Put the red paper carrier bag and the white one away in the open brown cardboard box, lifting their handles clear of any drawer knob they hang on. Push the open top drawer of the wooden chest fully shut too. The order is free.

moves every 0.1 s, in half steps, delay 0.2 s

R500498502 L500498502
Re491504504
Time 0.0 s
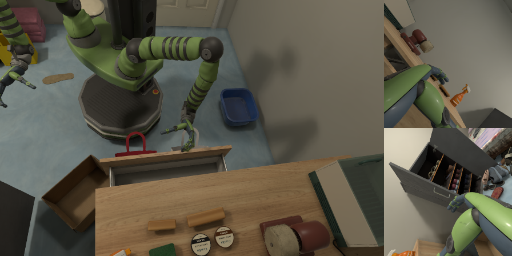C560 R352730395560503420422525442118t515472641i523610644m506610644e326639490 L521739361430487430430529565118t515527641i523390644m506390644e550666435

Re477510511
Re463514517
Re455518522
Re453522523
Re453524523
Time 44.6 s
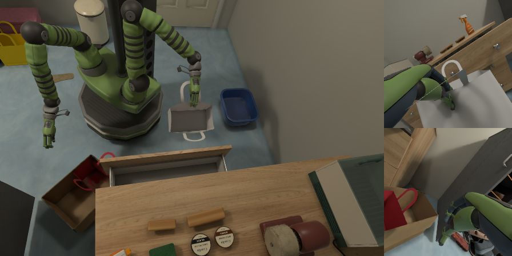C560 R352837387490593464500464407032t515517647i523564644m506564644e355707466 L548766432507592462483539590000t515468646i524454644m507454644e462681494

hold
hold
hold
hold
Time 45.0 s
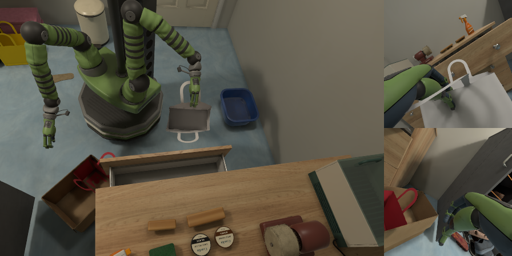C560 R352837387490593464500464407032t515517647i523564644m506564644e355707466 L548766432507592462483539590000t515468646i524454644m507454644e462681494

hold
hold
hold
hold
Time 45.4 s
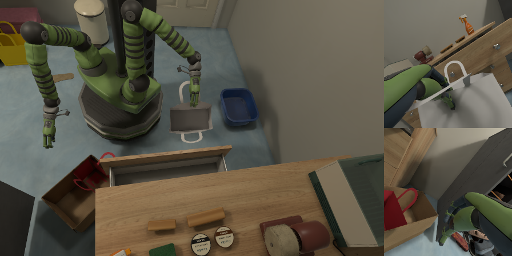C560 R352837387490593464500464407032t515517647i523564644m506564644e355707466 L548766432507592462483539590000t515468646i524454644m507454644e462681494

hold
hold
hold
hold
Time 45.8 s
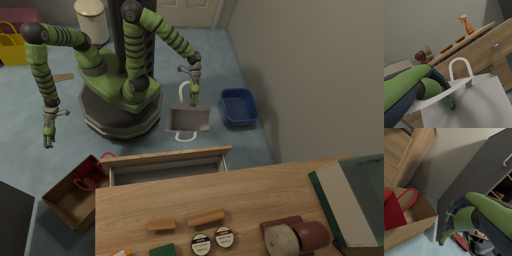C560 R352837387490593464500464407032t515517647i523564644m506564644e355707466 L548766432507592462483539590000t515468646i524454644m507454644e462681494

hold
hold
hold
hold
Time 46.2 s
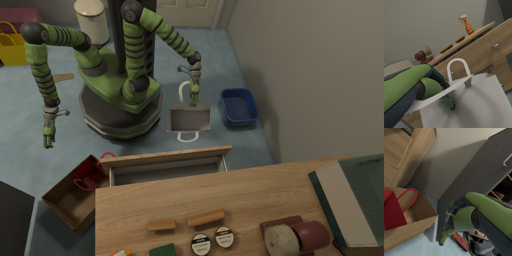C560 R352837387490593464500464407032t515517647i523564644m506564644e355707466 L548766432507592462483539590000t515468646i524454644m507454644e462681494

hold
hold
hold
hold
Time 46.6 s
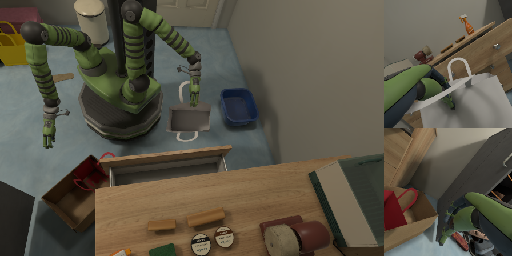C560 R352837387490593464500464407032t515517647i523564644m506564644e355707466 L548766432507592462483539590000t515468646i524454644m507454644e462681494

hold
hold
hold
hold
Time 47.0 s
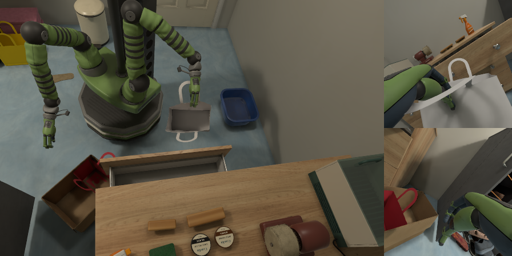C560 R352837387490593464500464407032t515517647i523564644m506564644e355707466 L548766432507592462483539590000t515468646i524454644m507454644e462681494

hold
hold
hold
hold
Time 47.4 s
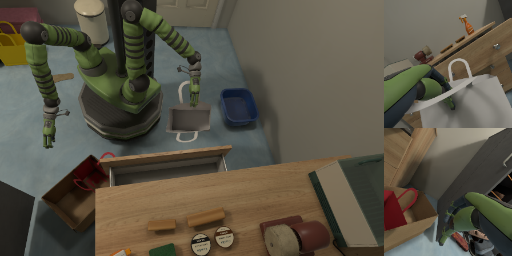C560 R352837387490593464500464407032t515517647i523564644m506564644e355707466 L548766432507592462483539590000t515468646i524454644m507454644e462681494

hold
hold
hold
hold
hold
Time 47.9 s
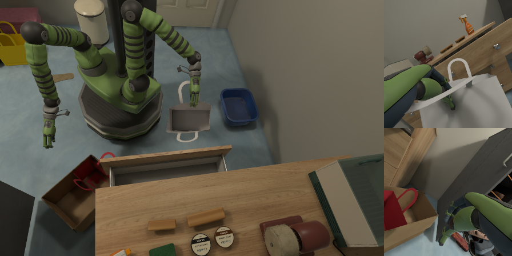C560 R352837387490593464500464407032t515517647i523564644m506564644e355707466 L548766432507592462483539590000t515468646i524454644m507454644e462681494

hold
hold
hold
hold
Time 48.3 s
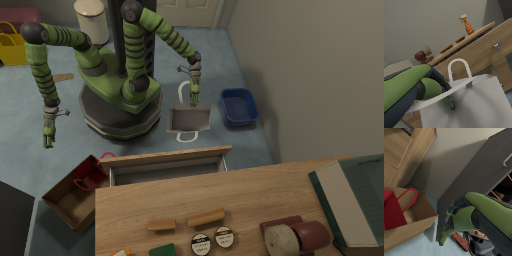C560 R352837387490593464500464407032t515517647i523564644m506564644e355707466 L548766432507592462483539590000t515468646i524454644m507454644e462681494

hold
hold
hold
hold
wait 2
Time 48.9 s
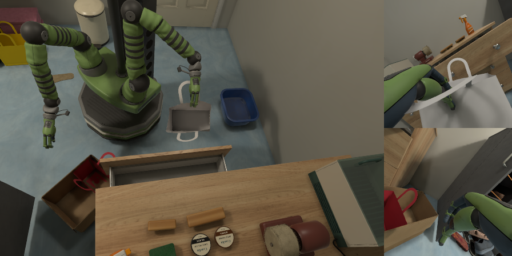C560 R352837387490593464500464407032t515517647i523564644m506564644e355707466 L548766432507592462483539590000t515468646i524454644m507454644e462681494

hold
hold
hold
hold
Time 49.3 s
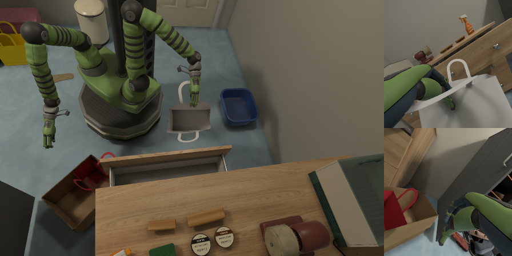C560 R352837387490593464500464407032t515517647i523564644m506564644e355707466 L548766432507592462483539590000t515468646i524454644m507454644e462681494

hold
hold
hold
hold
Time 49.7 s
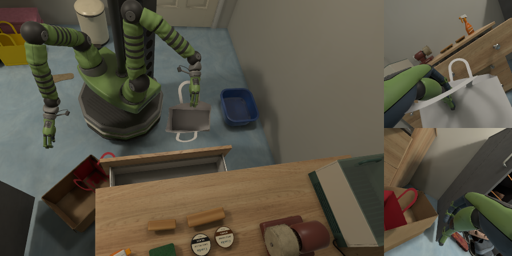C560 R352837387490593464500464407032t515517647i523564644m506564644e355707466 L548766432507592462483539590000t515468646i524454644m507454644e462681494

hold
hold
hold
L480510489500510500500
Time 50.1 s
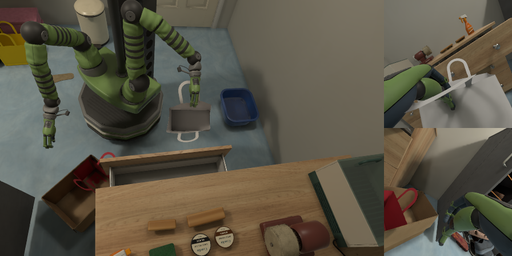C560 R352837387490593464500464407032t515517647i523564644m506564644e355707466 L548766432507592462483539590000t515468646i524454644m507454644e462681494

L461522476502524500500
L439536464502536500500
L430542457504544501500
L425542456503548503500
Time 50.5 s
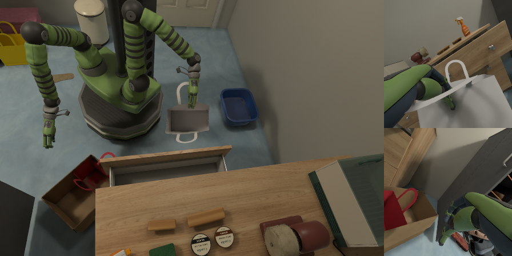C560 R352837387490593464500464407032t515517647i523564644m506564644e355707466 L545768430505592462489538592000t515468646i524454644m507454644e463681495

L425540454504548501500
L425538454503550503500
L425536454504550501500
L426532457504550501500
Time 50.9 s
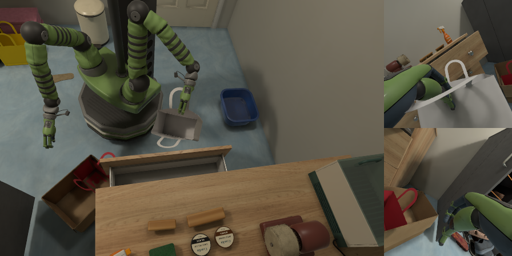C560 R353837387490593464500464407032t515517647i523564644m506564644e355707466 L532775423495593464512536592000t515468646i524454644m507454644e469681495

L426528457504550501500
L426524457504550501500
L426520457504550501500
L424518458502548499500
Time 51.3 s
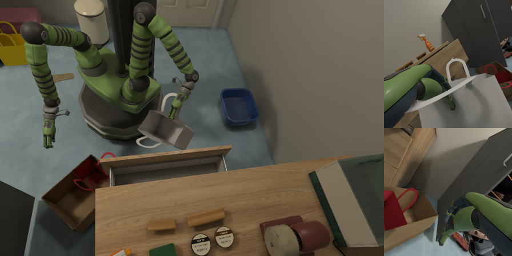C560 R352837387490593464500464407032t515517647i523564644m506564644e355707466 L520781416485594469537534586000t515468646i524454644m507454644e476681493

L420514457502548499500
L412510455502550499500
L405508453504550499500
L395504451502548499500
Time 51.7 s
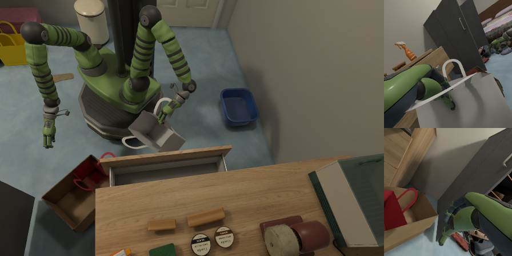C560 R353837387490593464500464407032t515517647i523564644m506564644e355707466 L508784409478595476559532574000t515468646i524454644m507454644e483680488

L383500448502546499500
L373496447502542500500
L367494448502536500500
L364492449500528502500
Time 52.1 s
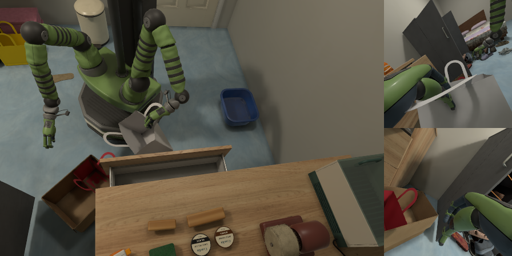C560 R353838387490593464500464407032t515517647i523564644m506564644e355707466 L490785401474595485577530556000t515468646i524454644m507454644e488680484

L364490451500522502500
L364488451
L364488451
L364490449499500504500
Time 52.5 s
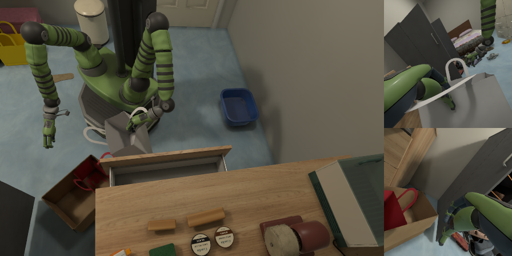C560 R353838387490593464500464407032t515517647i523564644m506564644e355707466 L469784393472595491585529544000t515468646i524454644m507454644e492681479

L365492447499494506500
L365496445497490505500
L366498443497484505500
L369502438497480505500
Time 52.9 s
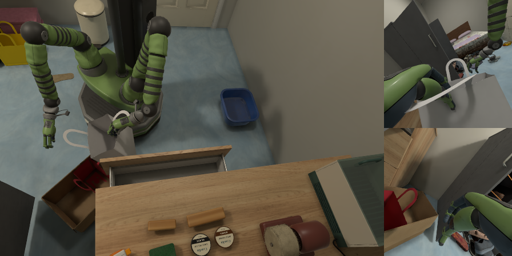C560 R352838387490593464500464407032t515517647i523564644m506564644e355707466 L447783384471595491585530543000t515468646i524454644m507454644e495681473

L374504435497478505500
L386508436497476505500
L398512437497476505500
L411514442497478505500
